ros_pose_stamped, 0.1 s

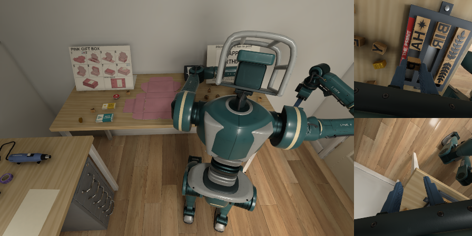R 341 -359 147, 1 0 -100, -86 50 0, 42. L 415 -84 68, 0 1 -100, -96 -28 0, 25. Base. Camera -510 112 801, 67 16 -72, 23 -97 -1
right_pose: {position: {x: 0.3407, y: -0.3594, z: 0.1471}, orientation: {x: -0.498, y: 0.867, z: 0.000, w: 0.004}}
right_gripper: {position: 0.0423}
left_pose: {position: {x: 0.4148, y: -0.0839, z: 0.0681}, orientation: {x: -0.799, y: 0.602, z: 0.005, w: 0.003}}
left_gripper: {position: 0.0250}
base: {forward: 0.0000, left: 0.0000, turn_left: 0.000}

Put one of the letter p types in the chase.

right_pose: {position: {x: 0.3407, y: -0.3588, z: 0.1474}, orientation: {x: -0.498, y: 0.867, z: 0.000, w: 0.004}}
left_pose: {position: {x: 0.4176, y: -0.0921, z: 0.0603}, orientation: {x: -0.796, y: 0.605, z: 0.001, w: 0.002}}
left_gripper: {position: 0.0190}
